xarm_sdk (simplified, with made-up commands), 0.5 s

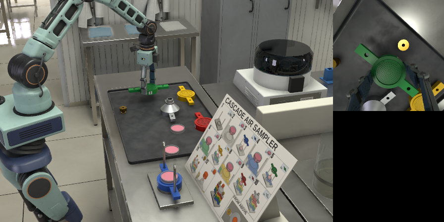R 578 65 68, 0 0 -100, 84 54 0, 80. Base. Camera -413 -1474 910, 51 72 -47, 81 -58 -1
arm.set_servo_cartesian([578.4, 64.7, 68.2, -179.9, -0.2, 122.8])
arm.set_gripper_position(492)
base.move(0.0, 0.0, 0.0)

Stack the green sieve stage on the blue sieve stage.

arm.set_servo_cartesian([533.3, -12.9, 129.3, -179.7, -0.4, 109.0])
arm.set_gripper_position(421)
base.move(0.0, -0.1, 0.0)
